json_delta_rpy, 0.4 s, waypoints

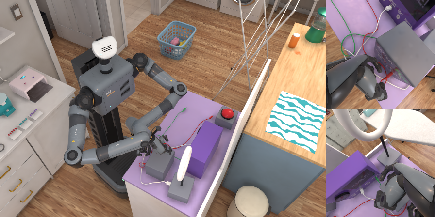R 519 0 1074, 5 82 -57, 69 -45 -57, 15, tips 17 25 108, 26 69 109, 6 44 75, -13 41 67. L 401 -101 926, 45 -66 -60, -11 -71 70, 16, tips 17 -24 108, 26 -69 109, 6 -44 74, -13 -40 66. Base. Camera 1041 -643 2421, -41 47 -78, 75 67 1

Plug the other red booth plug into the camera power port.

{"right": {"position": {"x": -0.5, "y": -0.6, "z": 0.3}, "thumb": {"thumb_x": 0.0, "thumb_y": -0.2, "thumb_z": 0.1}, "index": {"index_x": -0.1, "index_y": 0.1, "index_z": 0.1}, "middle": {"middle_x": 0.0, "middle_y": 0.8, "middle_z": -0.3}, "ring": {"ring_x": -0.1, "ring_y": 0.0, "ring_z": -0.1}}, "left": {"position": {"x": -6.3, "y": 0.2, "z": 12.8}, "grip": 0.22, "thumb": {"thumb_x": 0.0, "thumb_y": 6.0, "thumb_z": 0.0}, "index": {"index_x": 0.5, "index_y": -5.5, "index_z": 0.0}, "middle": {"middle_x": 0.0, "middle_y": 0.0, "middle_z": 0.1}, "ring": {"ring_x": -0.3, "ring_y": -0.3, "ring_z": -0.4}}}
